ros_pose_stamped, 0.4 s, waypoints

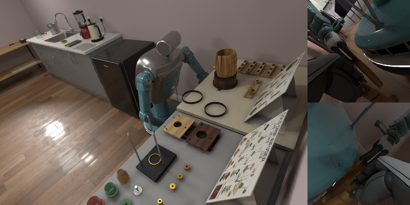R 271 -40 226, 17 14 -98, 10 98 16, 3, tips 16 37 124, 24 55 126, 6 55 125. L 289 89 227, 11 -19 -97, 14 97 -18, 3, tips 15 -38 124, 23 -55 125, 6 -55 125. Base. Camera 1160 -919 1575, -65 47 -60, 69 69 -21
right_pose: {position: {x: 0.2712, y: -0.0397, z: 0.2260}, orientation: {x: 0.058, y: 0.992, z: 0.077, w: 0.080}}
right_gripper: {position: 0.0026}
right_thumb: {thumb_x: 0.0156, thumb_y: 0.0373, thumb_z: 0.1236}
right_index: {index_x: 0.0236, index_y: 0.0548, index_z: 0.1256}
right_middle: {middle_x: 0.0060, middle_y: 0.0549, middle_z: 0.1250}
left_pose: {position: {x: 0.2889, y: 0.0886, z: 0.2266}, orientation: {x: 0.062, y: 0.992, z: -0.093, w: 0.063}}
left_gripper: {position: 0.0025}
left_thumb: {thumb_x: 0.0152, thumb_y: -0.0375, thumb_z: 0.1237}
left_index: {index_x: 0.0232, index_y: -0.0548, index_z: 0.1250}
left_middle: {middle_x: 0.0064, middle_y: -0.0553, middle_z: 0.1251}
base: {forward: 0.0000, left: 0.0000, turn_left: 0.000}

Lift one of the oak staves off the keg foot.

right_pose: {position: {x: 0.2714, y: -0.0383, z: 0.2139}, orientation: {x: 0.059, y: 0.992, z: 0.076, w: 0.080}}
right_gripper: {position: 0.0000}
right_thumb: {thumb_x: 0.0250, thumb_y: 0.0872, thumb_z: 0.0876}
right_index: {index_x: 0.0167, index_y: 0.0248, index_z: 0.1076}
right_middle: {middle_x: 0.0041, middle_y: 0.0300, middle_z: 0.1080}
left_pose: {position: {x: 0.2908, y: 0.0877, z: 0.2147}, orientation: {x: 0.063, y: 0.992, z: -0.092, w: 0.064}}
left_gripper: {position: 0.0000}
left_thumb: {thumb_x: 0.0234, thumb_y: -0.0866, thumb_z: 0.0896}
left_index: {index_x: 0.0170, index_y: -0.0258, index_z: 0.1071}
left_middle: {middle_x: 0.0042, middle_y: -0.0294, middle_z: 0.1077}
base: {forward: 0.0003, left: -0.0005, turn_left: 0.000}
